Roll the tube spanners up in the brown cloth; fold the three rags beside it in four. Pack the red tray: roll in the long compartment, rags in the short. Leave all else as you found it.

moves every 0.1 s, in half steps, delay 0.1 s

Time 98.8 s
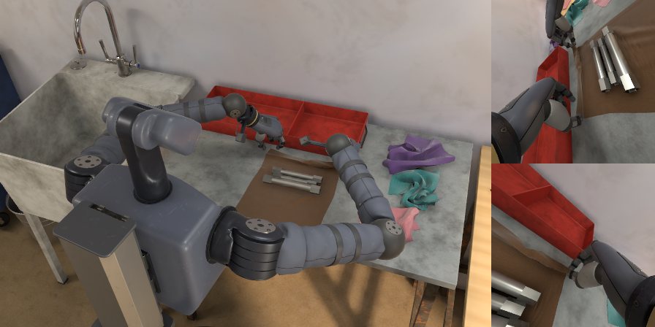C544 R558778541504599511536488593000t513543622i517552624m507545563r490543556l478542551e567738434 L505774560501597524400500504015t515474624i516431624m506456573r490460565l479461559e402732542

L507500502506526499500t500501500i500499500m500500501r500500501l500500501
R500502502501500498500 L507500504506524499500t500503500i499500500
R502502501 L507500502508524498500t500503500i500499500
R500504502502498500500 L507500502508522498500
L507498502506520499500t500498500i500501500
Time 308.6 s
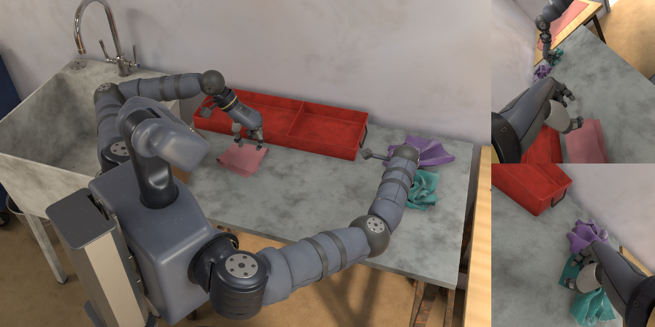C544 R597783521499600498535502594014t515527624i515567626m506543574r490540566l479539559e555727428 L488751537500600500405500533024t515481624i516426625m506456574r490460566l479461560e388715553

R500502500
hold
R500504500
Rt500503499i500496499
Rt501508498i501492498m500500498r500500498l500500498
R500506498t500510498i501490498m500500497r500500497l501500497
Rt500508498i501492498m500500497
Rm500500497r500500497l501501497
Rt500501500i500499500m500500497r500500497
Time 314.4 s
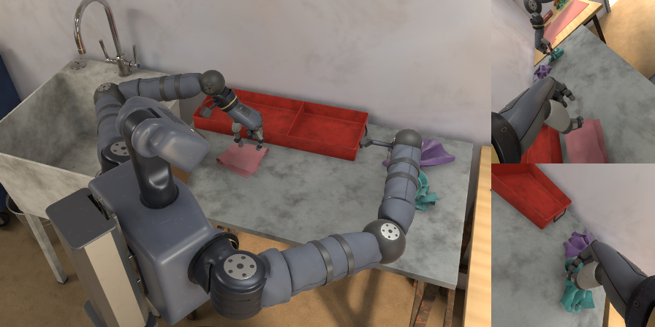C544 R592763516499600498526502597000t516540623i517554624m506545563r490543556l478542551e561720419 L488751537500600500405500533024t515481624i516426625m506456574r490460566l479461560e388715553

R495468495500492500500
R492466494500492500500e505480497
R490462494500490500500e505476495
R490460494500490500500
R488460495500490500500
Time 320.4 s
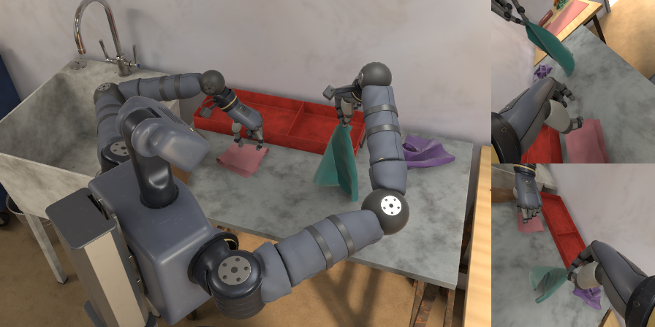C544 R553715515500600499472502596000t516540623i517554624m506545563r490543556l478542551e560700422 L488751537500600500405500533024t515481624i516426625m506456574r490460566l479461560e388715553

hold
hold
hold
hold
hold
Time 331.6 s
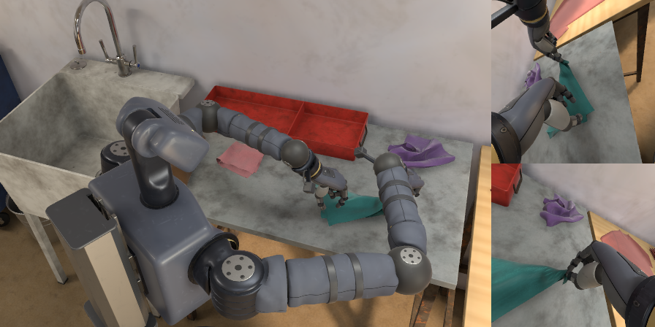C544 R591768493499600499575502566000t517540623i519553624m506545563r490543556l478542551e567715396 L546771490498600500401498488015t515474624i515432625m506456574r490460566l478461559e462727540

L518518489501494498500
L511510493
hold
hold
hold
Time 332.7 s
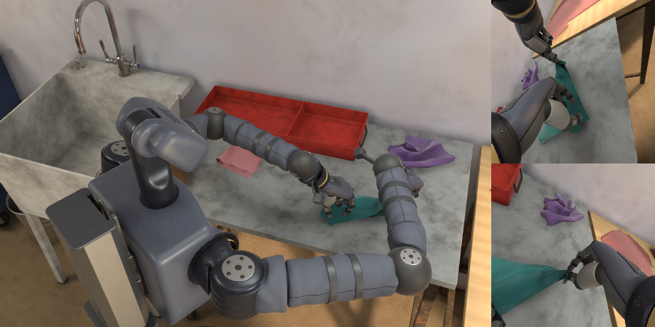C544 R590769493499600499575502566000t517540623i519553624m506545563r490543556l478542551e567715396 L549777488499600500401499485014t515473624i515433625m507457574r490460566l478461559e464731537

R496506499 L505516503
R496506499 L504516501
R496506499 L502516501
R498506499e500494500 L503514503500500498500e498502500
R498506499 L503510503500498498500
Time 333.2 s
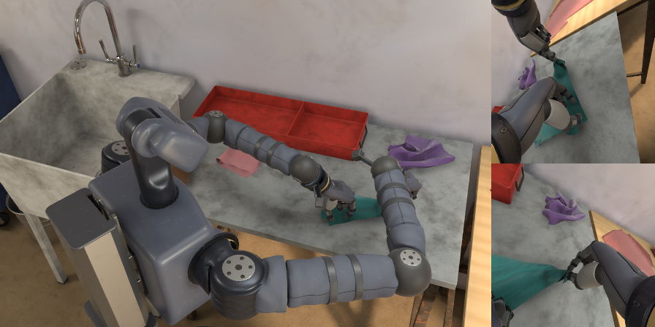C544 R590770493499600499575502566000t517540623i519553624m506545563r490543556l478542551e567716396 L551781488499600500401499484014t515473624i515433625m507457574r490460566l478461559e464733536

L502506501
hold
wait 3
L498502500
Li499499500
L500502500
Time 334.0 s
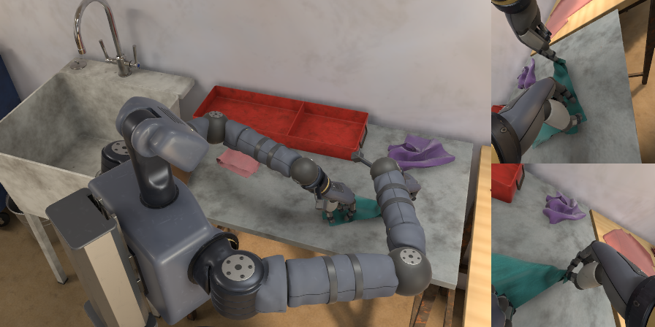C544 R589771492499600499575502566000t517540623i519553624m506545563r490543556l478542551e567715396 L551783489500600500401500484014t515473624i515433625m507457574r490460566l478461559e464733536

L500504500t500499500i500501500
L502504500t500493499i501507499m500500499r500500498
L502504501t501486497i502513497m500500497r500500497l501500497
Lt502481494i503519494
L502504500t502484495i503516495m500500497r500500497
L502502500m500500497r500500497l501499498
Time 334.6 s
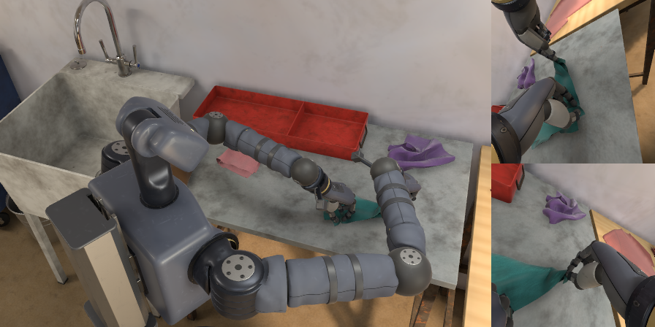C544 R589771492499600499575502566000t517540623i519553624m506545563r490543556l478542551e567715396 L552784489500600500401500484000t516461621i517446622m507457572r490460563l479461557e464733536

L502502500m500500497r500500497l501499498
L502504501t500489496i501511496m500500497r500500497l500500498
L504504501t500488496m500500497r500500497l500500498
Li501512496m500500497l500500498
L502506501t501487495i502512495m500500497r500499498l500499498
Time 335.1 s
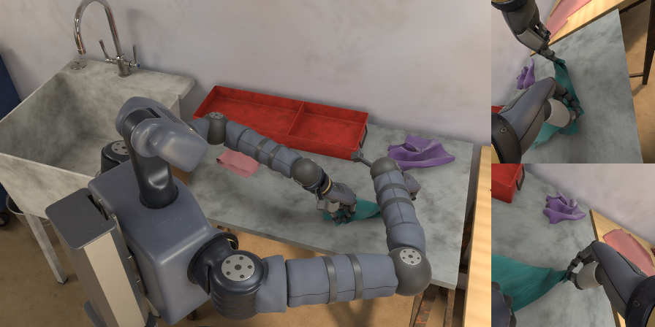C544 R589771492499600499575502566000t517540623i519553624m506545563r490543556l478542551e567715396 L552783489500600500401500484000t516461622i517446623m507457567r490460560l479460554e464733536

L505506503t501486495m500500497r500499498
Li502512495m500499498l500499499
Lr499499499l500499499
L502506501m500499499
Lr500499499l500499499
L502504501r500498499
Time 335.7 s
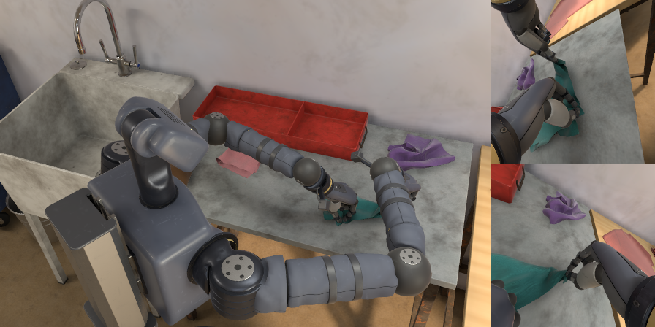C544 R589771492499600499575502566000t517540623i519553624m506545563r490543556l478542551e567715396 L553783489500600500401500484000t516461622i517447623m507455563r490459557l478458551e465733535

hold
L500506502i502513495
hold
Lt501485495
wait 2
R500494500500494500500 L499496502500502502500t501484494i503514494
R500488498500486500500 L497484503
R500484498500484500500 L497474503500502500500
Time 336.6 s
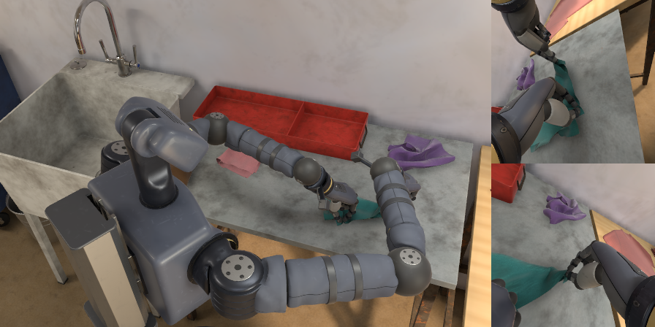C544 R589771492499600499574502568000t517540623i519553624m506545563r490543556l478542551e567715395 L553783489499600500401499484000t516461623i517446624m507455563r490457556l478458551e465733535

R497482497500482500500 L494470501500504500500
R495482497500480500500 L494470501
R495484497500480500500 L494470501500504500500
R495484495500480500500 L492472500500506500500i500515493
R495482495500478500500 L490472502500506500500
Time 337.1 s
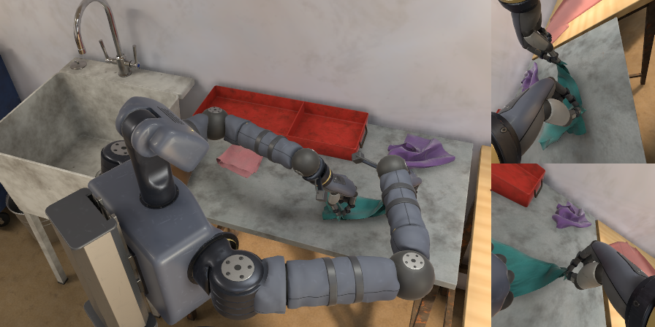C544 R588766491499600498559502581000t517540623i519553624m506545563r490543556l478542551e568713391 L552775490500600500401500488000t517461623i519446624m507455563r490457556l478458551e464729538

R493482496500476500500 L489470505500506500500
R490482494500476500500 L489470505500506500500
R486482493500476500500 L488472503500508500500
R484482494500476502500 L486472503500510500500
R484480494500474502500 L483470504500510500500e487480513
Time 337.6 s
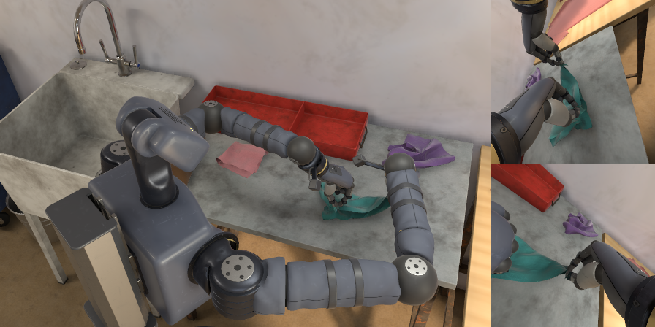C544 R585761490500600498539502592000t517540623i519553624m506545563r490543556l478542551e568712388 L548767491500600500400500495000t516461623i516446624m507455563r490457556l478458551e461725541

R484480494500474500500 L483470506500510500500e487476513
R480480495500474500500 L481470507500510500500
R478480493500472500500 L481468507500510500500
R478478493500472500500 L479470507500510502500
R478478493500474500500 L477470508500508502500
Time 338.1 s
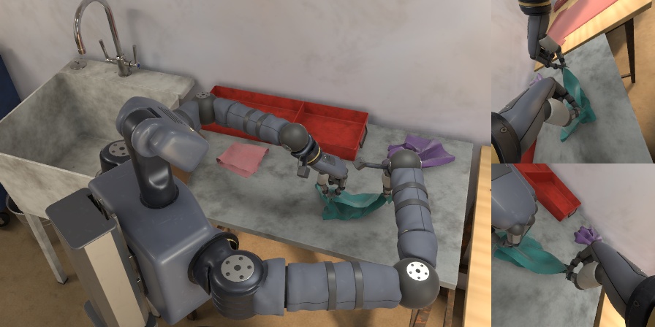C544 R580755488500600498514502599000t516540623i519553624m506545563r490543556l478542551e568712386 L543758492500600500400500504000t516461623i516446624m507455563r490457556l478458551e457720545

R478474495500474500500e501488498 L476468510500508500500
R474474496500472500500 L474468510500510500500
R470472495498472500500 L472468511498510500500
R466470496498472500500 L470466511498510500500
R465470498500472502500 L468466512500510500500
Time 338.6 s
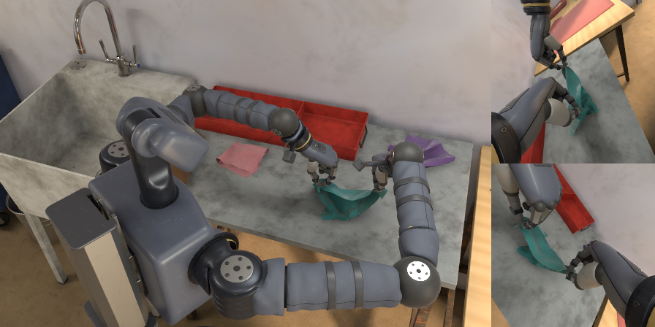C544 R574749487501600498490502600000t516540623i519553624m506545563r490543556l478542551e568710386 L537750495500600500401500512000t516461623i517446624m507455563r490457556l478458551e451717548

R463470499500472502500 L466466512500510500500
R461470499500472500500 L464468513500508502500
R461470499500472500500 L464468515500508500500
R461470499500474500500 L464470515500510500500
R461470499500476500500 L464470513500508500500
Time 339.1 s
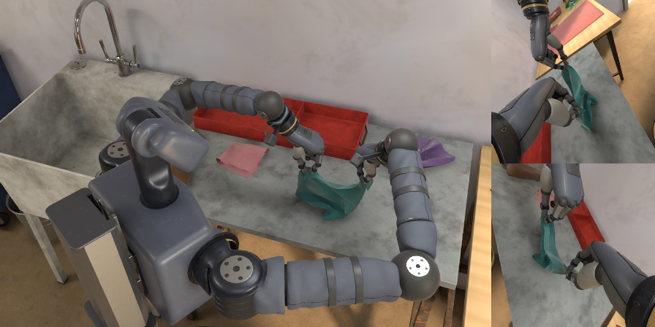C544 R564741487501600498464502593000t516540623i519553624m506545563r490543556l478542551e568708389 L528741499500600500402500521000t516461623i517446624m507455563r490457556l478458551e443713552

R459472502500476500500 L464470513500508502500
R461472501498476500500e498482517 L466472514500508502500
R463472501498478500500 L468474514498506500500
R466474502500480502500 L468474512498506500500
R466476502500480502500 L468474512500506500500e470486505
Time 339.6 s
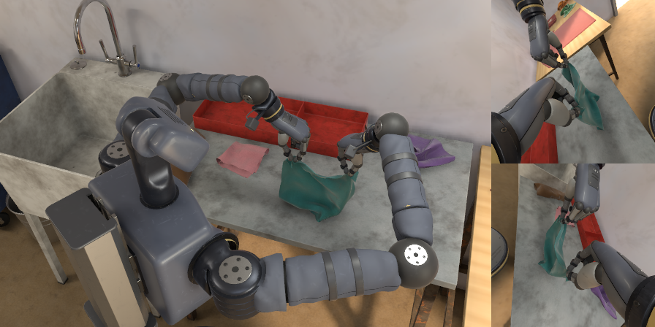C544 R552732487502600498442502581000t516540623i519553624m506545563r490543556l478542551e567704394 L517733503500600500404500528000t516461623i517446624m507455563r490457556l478458551e432710555

R468478504500482500500 L470476511500504500500e470486505
R468478504500482500500 L472478511500504500500e472490505
R470478503500484500500 L474478510500504500500
R470480503500484500500 L474480510500504502500
R472482503500486500500 L474482510500504502500
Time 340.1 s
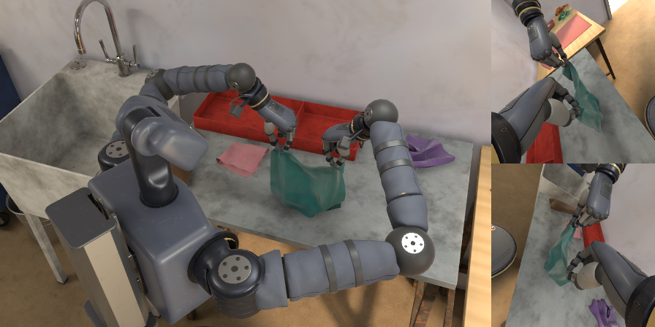C544 R543726488502600499429502570000t515540623i519553624m506545563r490543556l478542551e566701400 L509726506500600500405500532000t516461623i517446624m507455563r490457556l478458551e425707557

R472482505500486500500t502516494 L476482510
R474482504498488500500 L477484508500502500500
R476484504500490500500 L479486507500504500500
R478486503500490500500 L481486507
L489490505
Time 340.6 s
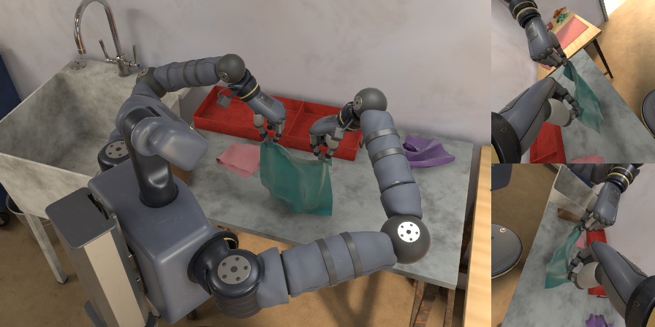C544 R536721489502600499422502562000t515541623i519554624m506545563r490543556l478542551e566700404 L503722508500600500406499535000t516461623i517446624m507455563r490457556l478458551e420706557

R496498501
hold
hold
hold
hold
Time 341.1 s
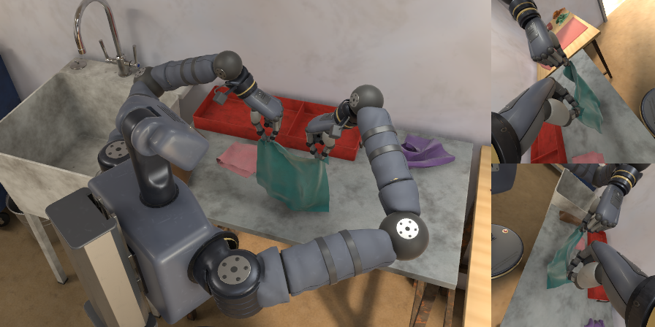C544 R535720489502600499420502560000t515541623i519554624m506545563r490543556l478542551e565699405 L502721509499600500406499535000t516461623i517446624m507455563r490457556l478458551e419706557

hold
hold
hold
hold
R499500488 L495502489500498500500
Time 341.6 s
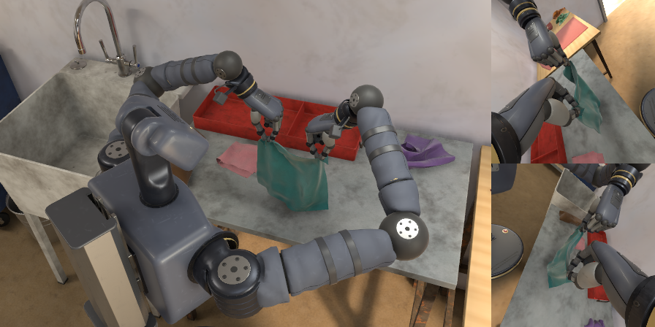C544 R535720489502600499420502560000t515541623i519554624m506545563r490543556l478542551e565699405 L502721509499600500406499535000t516461623i517446624m507455563r490457556l478458551e419706557

R498504476 L493502479500494498500
R499506469500502502500 L492504475500494498500
R501506471 L492506477500494500500
R501508479500502500500 L494508483500494500500
R501512487500504500500 L498510490500494500500
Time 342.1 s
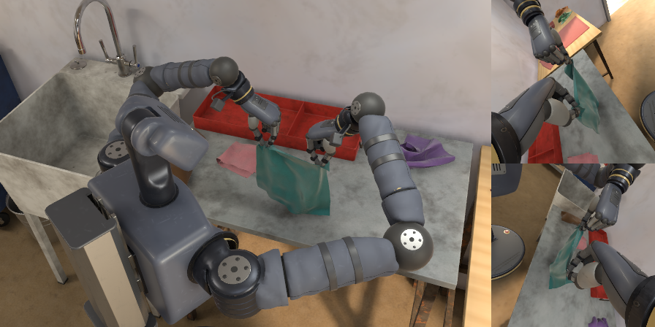C544 R535722483501600499421502561000t515541623i519554624m506545563r490543556l478542551e566701399 L500722504500600500405500531000t516461623i517446624m507455563r490457556l478458551e419705557

R501516496 L500514498500494500500
R503518503500502500500 L501516504500496500500
R507522511500502500500 L505522511
R509526518500504500500 L509526518500498500500
R511526522500504500500 L511528522500496500500
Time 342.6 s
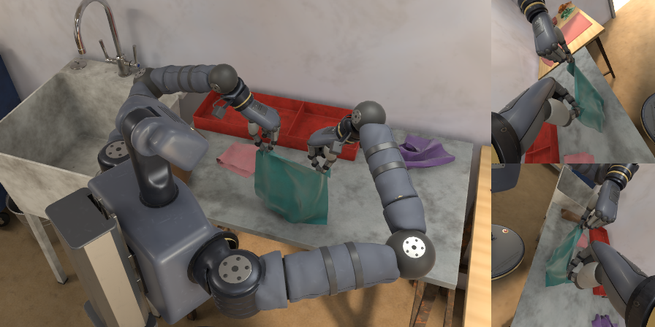C544 R535726483501600499422501563000t515541623i519554624m506545563r490543556l478542551e567703397 L501726504500600500404500527000t516461623i517446624m507455563r490457556l478458551e418707557

R511524522500504500500 L511524522500496500500
R512518524 L512518524
R514514525500504500500 L514514525500498500500
R515512527500504500500e496494517 L515512529500496500500
R515510529500504500500e496494517 L516510531e497502503
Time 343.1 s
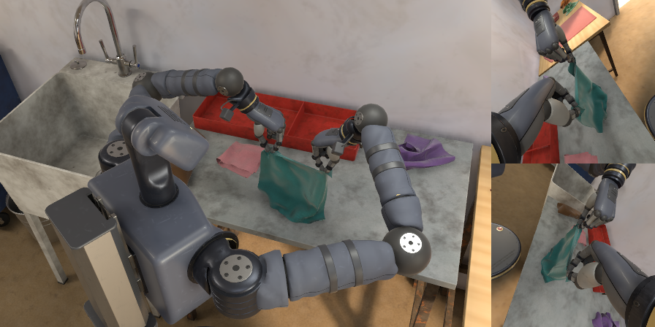C544 R539733490501600499425501566000t515541623i519554624m506545563r490543556l478542551e566706403 L505733511500600500403500524000t516461623i517446624m507455563r490457556l478458551e417711557

R516508531502504500500e495502524 L516508531502498500500e498498500
R516508533501506498500 L516508531e496502501
R516510531 L515512529500498500500
R517512529500504500500 L515512529
R515516527500504500500 L515514527
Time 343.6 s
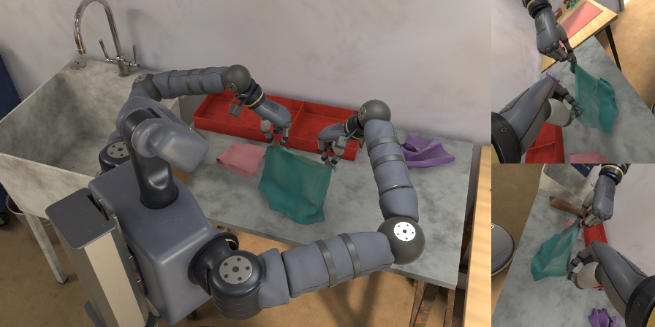C544 R544735499501600499428502569000t515541623i519554624m506545563r490543556l478542551e565706410 L509735520500600500402500522000t516461623i517446624m507455563r490457556l478458551e417712557

R514520525500504500500 L514518525
R512520524500504500500 L514522523
R512522524502504500500 L512524524
R511526522502504500500 L512524524
R511528520500504500500 L511526522
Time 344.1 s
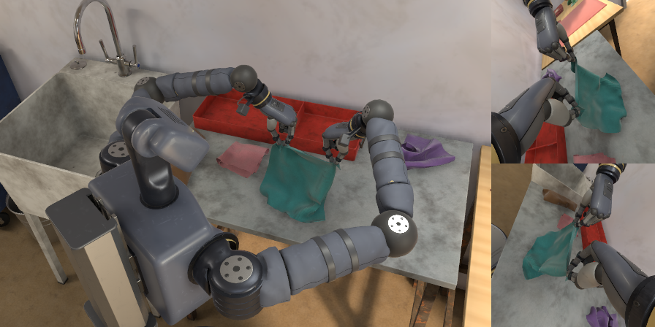C544 R548741506501600499431501572000t515541623i519554624m506545563r490543556l478542551e563709415 L513741527500600500402500522000t516461623i517446624m507455563r490457556l478458551e417715557

R511526520500504500500 L511528520
R511526522 L509528520
R511528520500502498500 L509528520
R511528518500504498500 L511526520
R511526518 L511524520
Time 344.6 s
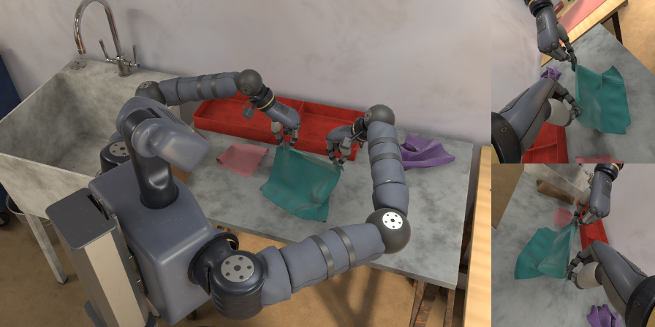C544 R551749512501600499433502574000t515541623i519554624m506545563r490543556l478542551e561713420 L516749533500600500402500522000t516461623i517446624m507455563r490457556l478458551e418719557

R511524518502502500500e494506516 L511524518
R509522518500502500500e492504516 L511524518
R509522518500502500500e491504514 L508522517
R508524517500502500500e492506516 L508522517
R510522516500502500500e490510519 L508522517
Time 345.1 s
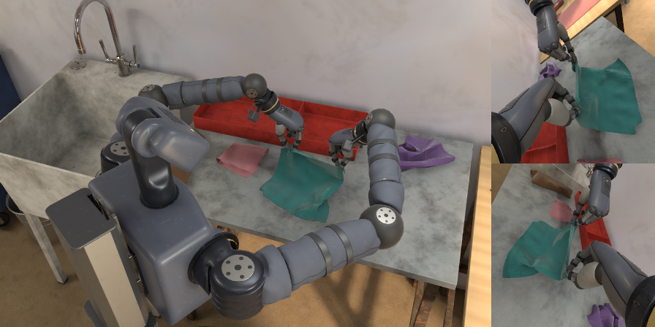C544 R553755516501600499434502575000t515541623i519554624m506545563r490543556l478542551e559714424 L519755538500600500402500522000t516461623i517446624m507455563r490457556l478458551e419721557

R508520515500502500500 L508520515
R508518515502502500500 L508520515
R507518513 L507520513
R507518513500502500500 L507518513
R507518513 L507516511
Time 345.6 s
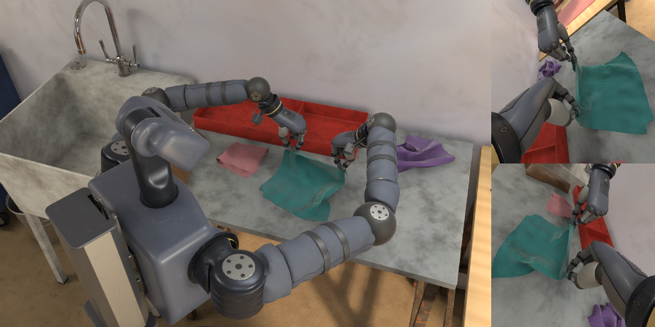C544 R556761521501600499436501577000t516541623i519554624m506545563r490543556l478542551e556717429 L521761542500600500402500522000t516461623i517446624m507455563r490457556l478458551e420724556

R505514511 L504514509
R503508505 L501508506
L500502502
hold
hold
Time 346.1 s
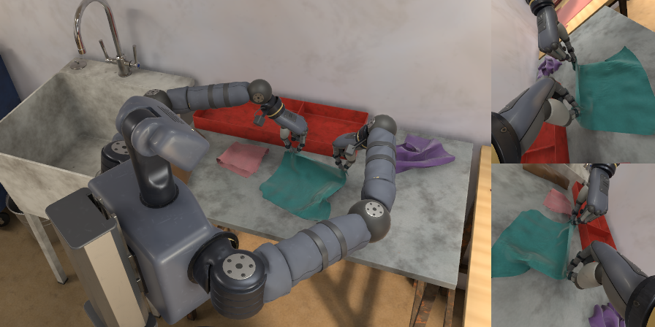C544 R557764523501600499436501577000t516541623i519554624m506545563r490543556l478542551e555718431 L522764544500600500402500522000t516461623i517446624m507455563r490457556l478458551e421725556

hold
hold
R498492500500506500500 L500492500500494500500
R498486500500512500500 L500486500500490500500
R500482498500514500500 L500482498500490500500
R501480498500516500500 L500480498500488498500
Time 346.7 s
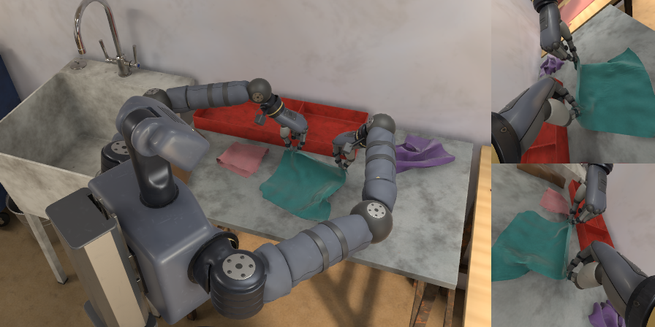C544 R557761523501600499442501581000t516541623i519554624m506545563r490543556l478542551e556717429 L522761544500600500401500516000t516461623i517446624m507455563r490457556l478458551e420724556

R502478500500518500500 L500478500500486500500
R500476500500518500500 L500476500500486500500
R500474500500518500500 L500474498500486500500
R500472500500518500500 L500472500500484500500
R500472498500520500500e506474490 L500470500500484500500e505478503
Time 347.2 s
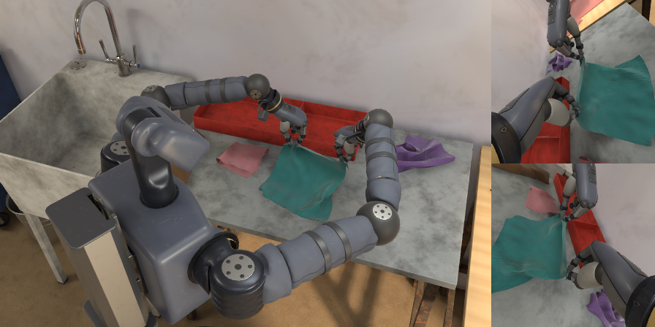C544 R557755523501600499457501590000t516541623i519554624m506545563r490543556l478542551e559713425 L522755544500600500400500502000t516461623i517446624m507455563r490457556l478458551e420721556

R500472498500520498500 L500470498500484500500
R500468498500520500500 L500470498500484500500
R500468498500518500500 L500468498500486500500
R500468498500518500500 L500466498500486500500
R500468498500518500500 L500468498500486500500
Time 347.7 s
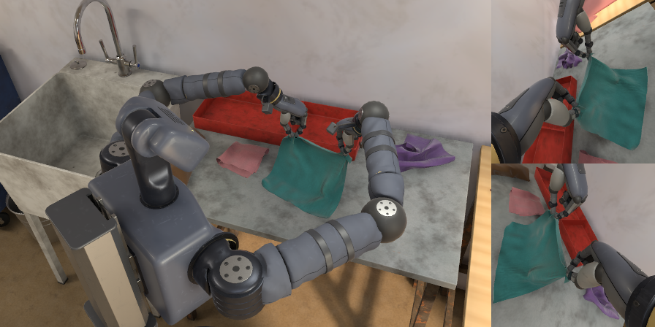C544 R557746522501600498474502597000t516541623i519554624m506545563r490543556l478542551e560706422 L522746544501600500401500488000t516461623i517446624m507455563r490457556l478458551e421716557

R499468496500518500500 L499468496500486500500
R499468494500516500500 L497470497500486502500
R499470494500514500500 L497470497500488502500
R499474496500514500500 L499472496500490500500
R499476496500512500500e500476492 L499476496500490500500
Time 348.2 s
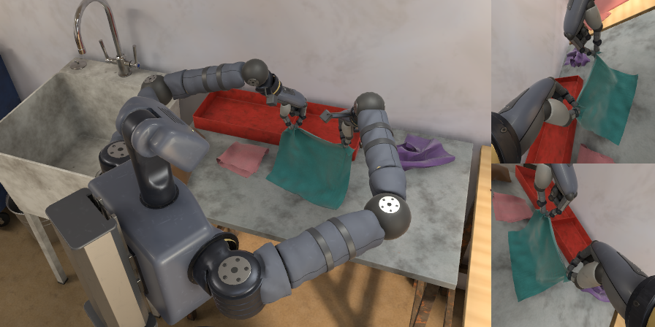C544 R557738521500600498490502599000t516541623i519554624m506545563r490543556l478542551e561701420 L522738543500600500403500476000t516461623i517446624m507455563r490457556l478458551e423712557

R499478496498510500500 L497478497500490500500
R500486498
R500496500500502500500 L500496498
hold
hold
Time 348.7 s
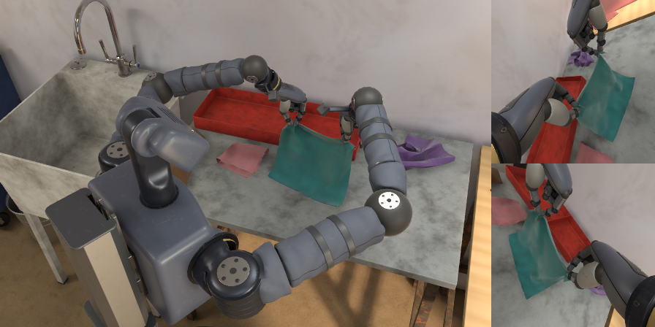C544 R557735521500600498495502600000t516541623i519554624m506545563r490543556l478542551e560698419 L521735542500600500404500471000t516461623i517446624m507455563r490457556l478458551e424711557

hold
hold
R500502502500508500500 L501502504
R503504503500516500500 L503504505
R503504503500520500500 L503506505
R503506505500522498500 L503506505
